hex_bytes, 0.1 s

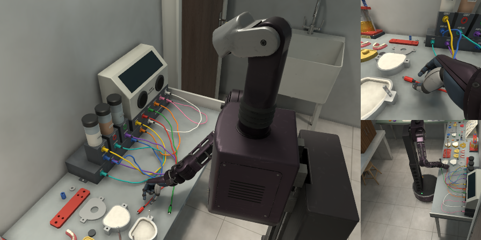R -122 969 727, -36 80 -48, -80 0 60, 10, tips 13 23 105, 13 55 106, 6 36 62, -8 33 56, -18 33 50. Base. Camera 1012, 0 62 79, 100 0 0

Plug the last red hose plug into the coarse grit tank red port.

81280B821800800800DFE800800800800800800800800800800800800800800800800800800
